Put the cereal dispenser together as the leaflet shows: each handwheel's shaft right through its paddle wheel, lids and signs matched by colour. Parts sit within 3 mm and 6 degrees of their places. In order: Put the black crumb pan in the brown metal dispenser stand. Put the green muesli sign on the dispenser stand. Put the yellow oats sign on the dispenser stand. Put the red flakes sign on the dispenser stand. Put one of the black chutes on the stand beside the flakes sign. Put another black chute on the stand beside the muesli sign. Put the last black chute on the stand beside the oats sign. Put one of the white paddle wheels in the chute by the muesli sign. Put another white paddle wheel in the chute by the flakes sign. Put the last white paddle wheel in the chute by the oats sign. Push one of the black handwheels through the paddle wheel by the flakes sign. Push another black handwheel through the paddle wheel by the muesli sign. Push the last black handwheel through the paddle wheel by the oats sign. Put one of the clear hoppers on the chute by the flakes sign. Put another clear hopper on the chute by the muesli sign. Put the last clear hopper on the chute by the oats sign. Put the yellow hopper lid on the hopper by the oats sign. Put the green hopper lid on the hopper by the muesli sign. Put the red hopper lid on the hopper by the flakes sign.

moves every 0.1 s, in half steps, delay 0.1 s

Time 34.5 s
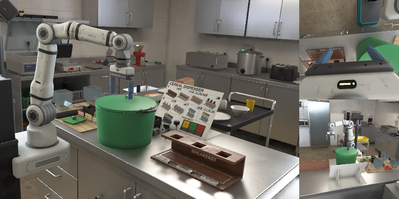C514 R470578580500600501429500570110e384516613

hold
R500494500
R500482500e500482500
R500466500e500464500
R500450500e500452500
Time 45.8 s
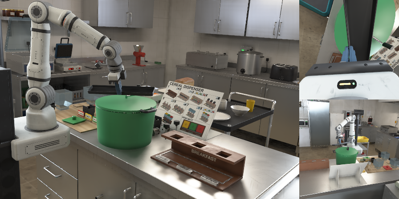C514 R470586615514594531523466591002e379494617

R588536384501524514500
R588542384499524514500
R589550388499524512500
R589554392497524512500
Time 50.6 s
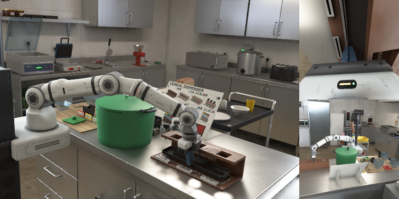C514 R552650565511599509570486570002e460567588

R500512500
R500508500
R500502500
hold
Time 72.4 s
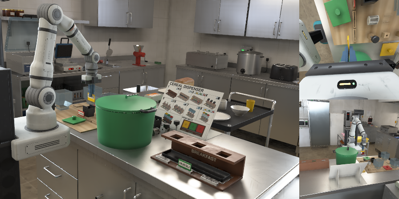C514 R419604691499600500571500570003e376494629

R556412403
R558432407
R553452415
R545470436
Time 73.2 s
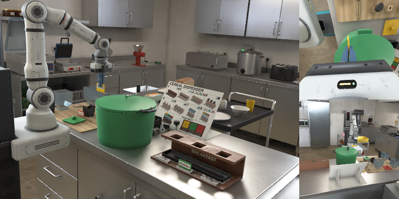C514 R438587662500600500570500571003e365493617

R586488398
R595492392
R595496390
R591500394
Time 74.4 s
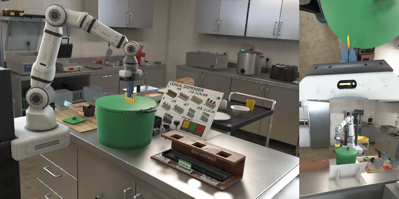C514 R483589611500600500570500571003e397497617

R597564411
R592580422
R586592430
R579606441
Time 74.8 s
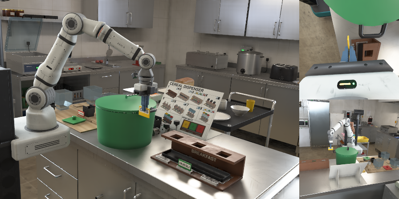C514 R502603595500600500570500571003e419507610

R572614450
R567620458
R563616462
R554604469
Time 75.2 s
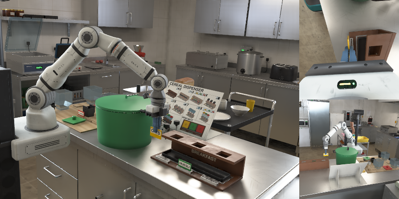C514 R515626586500600500570500571003e437522604

R544586476
R527562486
R515540493500500498500
R506522497
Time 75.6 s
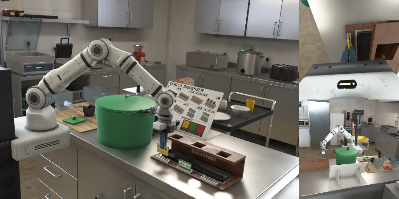C514 R522639582500600500570500571003e445531601

R502512500
hold
R498502500
hold
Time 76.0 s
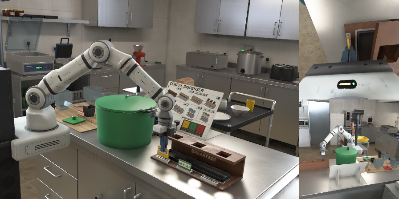C514 R522642582501600500570500571003e446533601

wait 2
R500504500
R500508500
R500512500
R500514500
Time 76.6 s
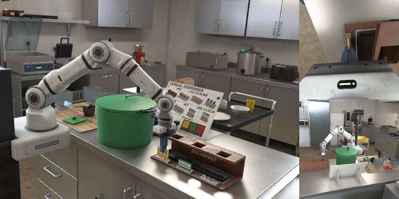C514 R522643582501600500570500571003e447533600

R500520500500498498500
R500524500
R500518500
hold
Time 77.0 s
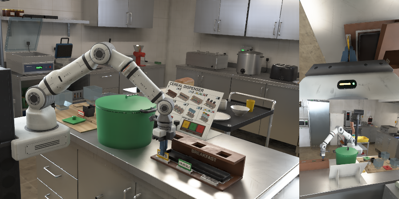C514 R522647582501600500570499572003e448535600

hold
hold
hold
R500502500500500500514
R500502500500500500510
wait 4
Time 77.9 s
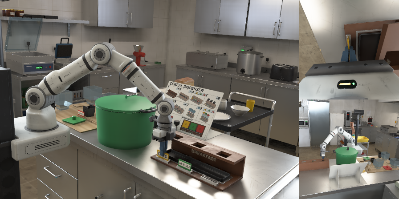C514 R522647582501600500570499572010e448535600

hold
hold
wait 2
R498476500
R496450502
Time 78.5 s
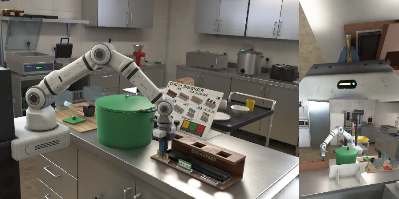C514 R522646582501600500570499572013e448535600

R483426508
R467418517
R450408526
R439406533500500500500
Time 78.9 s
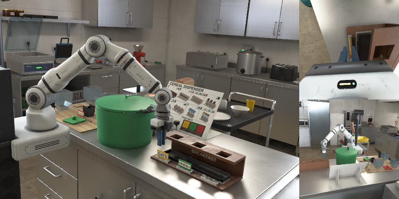C514 R516630585502600500570499572013e438523603

R433408536
R429412540
R426418548500498500500
R422426555500498500505
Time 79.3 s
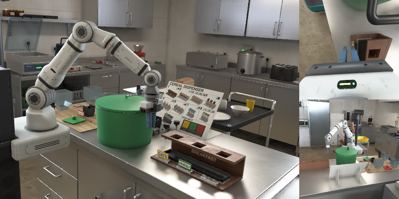C514 R502613593503600499569499572013e422509609

R419434559
R419440563
R415446567500498500500
R416450569
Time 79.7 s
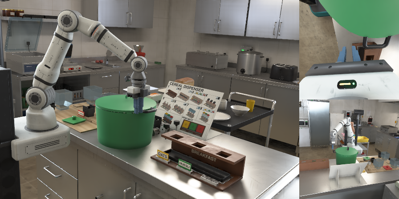C514 R486601605503600499569498573018e403499615

R419456567
R427462562500498502500
R442472549
R459480536
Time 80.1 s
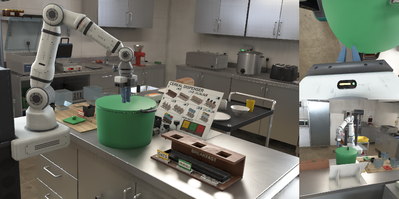C514 R471593618503600499568499573018e386495619

R479490518
hold
hold
hold
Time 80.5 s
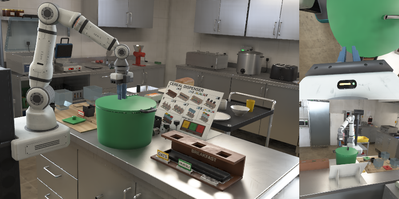C514 R469592620503600499568499573018e383494619

R500500500 B498500502
B493500507
B485500517
B477499529
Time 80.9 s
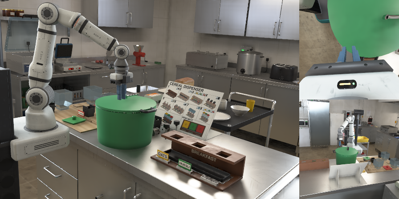C514 R467592619502600499567499574018e381494617

R498498498 B469499541
B462499550
R498500502 B456498560
B451498570
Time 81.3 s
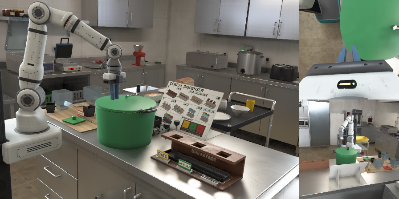C514 R456592617503600499561499579018e371494609

R498500502500498500500 B446497579
B442496585
B442496590
B442495593
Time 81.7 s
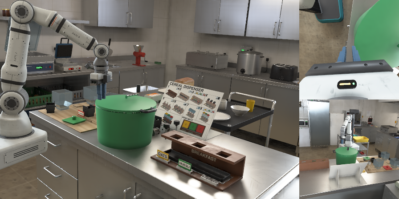C514 R439592615503600500548499588018e357494594

B443493592
B445492591
B452494584
B455492573
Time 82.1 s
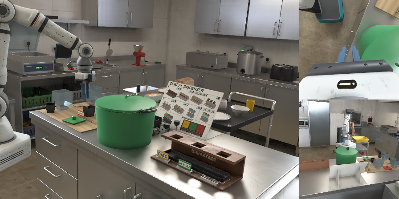C514 R419592616503600501529499596018e342494579

B457488552
R511500485 B466491537
B475493523
R495502512 B481491506
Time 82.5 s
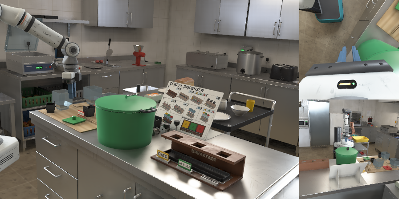C514 R406592615502600501515499599018e336494569

R508502495500502500500 B489489497
B494490492
B497490485
B498490473
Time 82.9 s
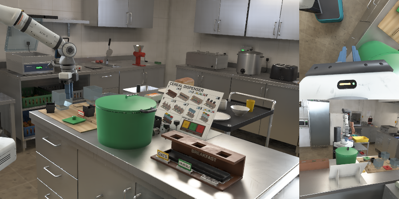C514 R405592612503600501516499599018e335494564

R506500497 B498490461
B498489448
R500500500 B498489434
R500500498 B499489422
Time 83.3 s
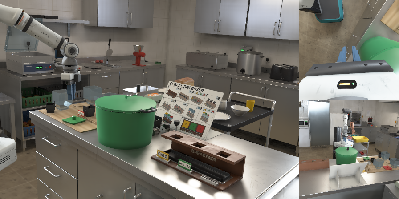C514 R411592605503600500524499597018e337494563

R502500498 B498489410
B499488400
B498488393
B498488385
